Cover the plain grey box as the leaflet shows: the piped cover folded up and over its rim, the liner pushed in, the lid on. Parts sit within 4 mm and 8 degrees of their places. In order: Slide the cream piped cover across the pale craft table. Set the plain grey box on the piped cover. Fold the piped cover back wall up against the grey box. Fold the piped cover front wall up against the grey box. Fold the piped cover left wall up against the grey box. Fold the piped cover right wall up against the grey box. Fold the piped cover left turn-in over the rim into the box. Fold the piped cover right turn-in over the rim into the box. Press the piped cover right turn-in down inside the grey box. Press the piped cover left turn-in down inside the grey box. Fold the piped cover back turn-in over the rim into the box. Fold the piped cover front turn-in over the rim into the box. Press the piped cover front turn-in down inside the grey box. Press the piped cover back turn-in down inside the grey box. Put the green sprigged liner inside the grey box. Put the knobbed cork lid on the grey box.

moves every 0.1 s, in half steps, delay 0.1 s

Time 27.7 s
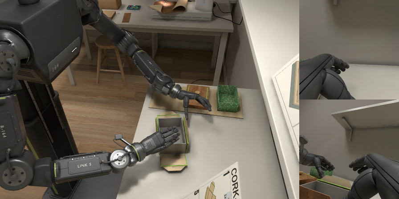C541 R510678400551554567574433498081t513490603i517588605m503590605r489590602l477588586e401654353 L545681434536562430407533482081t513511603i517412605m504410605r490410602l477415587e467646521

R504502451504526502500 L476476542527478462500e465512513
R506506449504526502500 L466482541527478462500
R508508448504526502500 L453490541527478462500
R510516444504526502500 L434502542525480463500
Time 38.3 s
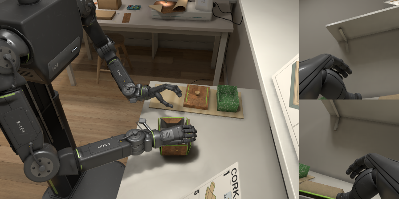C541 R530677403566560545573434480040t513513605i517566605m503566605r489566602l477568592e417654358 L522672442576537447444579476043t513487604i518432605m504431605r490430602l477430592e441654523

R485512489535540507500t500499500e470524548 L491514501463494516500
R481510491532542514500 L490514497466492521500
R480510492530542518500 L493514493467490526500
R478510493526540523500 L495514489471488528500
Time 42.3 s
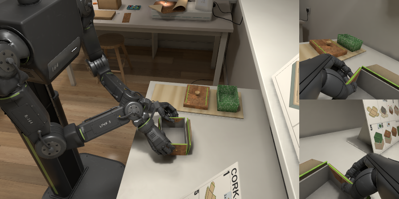C541 R516690398554582519533500406002t514532603i518549605m503546603r489546603l477547592e414662384 L520690433563558448436501423008t515466602i518443605m503448605r490450603l477448592e434663499

Rt499500500i499501500m500501500r500501500l500501500 Lt500503501i500499500m500499500
Rt500499499i499502500m500502500r500502500l500502500 Lt500503501m501498500r500499500l500499500
Rt500499499i500503500m499503500r500503500l500503500 Lt499503500i500498500m501497500r500497500l500498500
Rt500499499i500503500m500504500r500503500l500503500 Lt499503500i500498500m500497500r500496500l500497500
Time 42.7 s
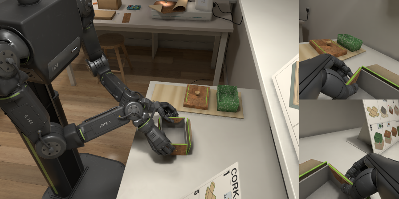C541 R516690398554582519533500406006t514530603i517551605m504547603r489547603l477549592e414662384 L520690433563558447435500424013t516470603i518442605m504446605r490449603l477448592e434663499

Rt500497500i500504500m500504500r500504500l500504500 Lt499503500i500497500m500497500l500497500
Ri500502500 Lt499503500i500499500
Li500501500
Ri500501500m500502501r500502500l500502500 L497500500i500503500
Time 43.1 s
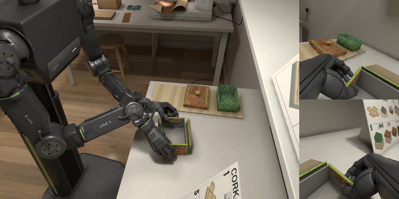C541 R516690398554582519533500406012t514528603i517554605m503551603r489551603l477552592e414662384 L520690433562558447435500424019t515473603i518439605m504443605r490446603l477445592e434663499

R498494501t499495501i500503500m500505501r500508500l500508500 L497496500t499505501i500501500m500496500r500494500l500493500
R498478501t499490502i501508501m500510502r500509500l500510500 L497480500t499512501i500494500m500490500r500490500l500488500
R498460501t499490501r500509500l500509500 L497460500t499512501i500492500r500490500
R498452501 L499452498t499509501r500492500l500493500
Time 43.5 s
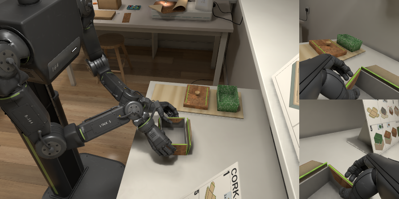C541 R516689398554582519533500406026t513521604i517560605m503559605r489559603l477561592e414662384 L520689433562557447435500424031t514481604i518438605m504437605r490439603l477435592e434663499

R498454501t500497500 L499452498
R498468501m500501500 L499466498l500499500
R498480501
hold
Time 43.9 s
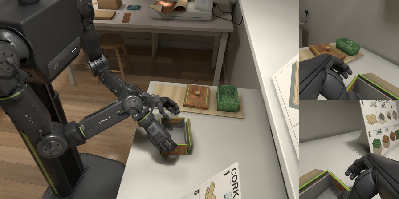C541 R516682398554582519533500406033t512516604i518562606m503562605r489563603l477564592e415661385 L520682432562558447435500424042t513488605i518433605m504433605r490433603l477431592e434663499

hold
hold
hold
R497488500500494493500t500498500i500503499m500503500r500502500l500503500 L498488501501508494500t500503500i500498500m499498500r500498500l500497500e511496519
R498478497498486487500t500492500i500508499m500508500r500508500l500508500 L501478502502516489500t500508500i500492500m499492500r500492500l500493499
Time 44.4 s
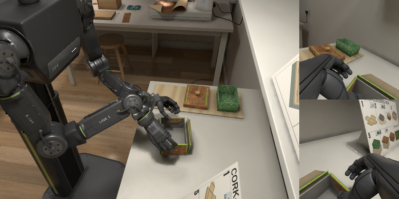C541 R516682398554582519533500406034t513516604i518562606m503563605r489563603l477564592e415661385 L520682432562557447435500424042t513488605i518433605m504433605r490433603l477431592e434663499

R498478497498474480500t500487500i500513500m500513500r500513500l500512499e474500450 L502476503503524480500t500514500i500487500m500487500r500487500l500489498
R497486495497466475500t500483500i500516500m500516500r500516500l500514497e467498435 L502484503503532473500t500517499i500484500m500484500r500485499l500487496
R497494495497462471500t500482500i500517500m500517500r500517499l500514495e462496429 L503492505504536471500t500515498i500485499m500485500r500487499l500489495
R497498495495460469500t500486499m500514500r500514499l500511495 L505496504505538469500l500493496
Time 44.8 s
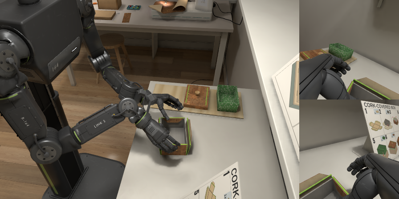C541 R516679398559577524543496410059t512504605i518576606m503576605r489576603l477577591e412661379 L521679432561553441428507431068t513501605i518420605m503420605r490420603l476419590e436661505

R495498496495460469500i500507499 L507496503505540469500t500505499r500494500
R495496496495460469500t500497499 L510496500505540469500
R493492500495460469500 L518494497506538471500
R492488506494458467500 L524492493509536474500
